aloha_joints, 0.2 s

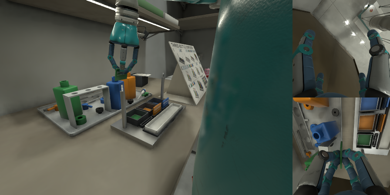R joints 71 96 -62 130 -88 79 104, 388 -371 169, 23 -4 -97, -61 77 -17, 4, tips 0 -9 123, 8 0 123, 0 9 123, -9 0 122. L joints 85 96 -58 114 -66 103 -48, 363 398 275, -1 0 -100, 0 -100 0, 126, tips 0 73 123, 73 0 123, 0 -73 123, -73 0 123. Torso joints 476. Base. Head -60 20. Camera 128 -80 219, 47 -81 -35, -86 -51 0
[1.478, 1.673, -1.017, 1.988, -1.154, 1.796, -0.843, 1.00, 0.000, 0.073, 0.123, 0.073, 0.000, 0.123, 0.000, -0.073, 0.123, -0.073, 0.000, 0.123, 1.248, 1.675, -1.076, 2.265, -1.538, 1.384, 1.809, 0.03, 0.000, -0.009, 0.123, 0.008, 0.000, 0.123, 0.000, 0.009, 0.123, -0.009, 0.000, 0.122, 0.476, 0.000, 0.000, 0.000, -1.039, 0.357]

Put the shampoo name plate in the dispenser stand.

[1.477, 1.657, -1.021, 1.973, -1.162, 1.799, -0.844, 1.00, 0.000, 0.073, 0.123, 0.073, 0.000, 0.123, 0.000, -0.073, 0.123, -0.073, 0.000, 0.123, 1.246, 1.667, -1.078, 2.251, -1.540, 1.385, 1.801, 0.00, 0.000, 0.003, 0.116, -0.010, -0.001, 0.112, 0.001, -0.006, 0.113, 0.004, -0.001, 0.114, 0.476, -0.024, 0.002, -0.049, -1.039, 0.357]
